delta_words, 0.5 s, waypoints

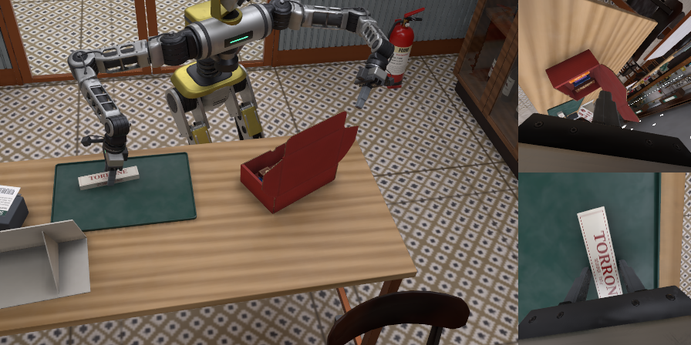R -418 1354 1284, -23 97 -8, -33 0 94, 51. L 391 1158 1462, -37 55 -75, 34 -67 -66, 0. Base. Camera 1377, 4 71 70, 100 -5 0

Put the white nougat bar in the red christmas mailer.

R left 1 up 5 ccw 1 close 14 L down 1 tipaway 0 open 1 B499500500
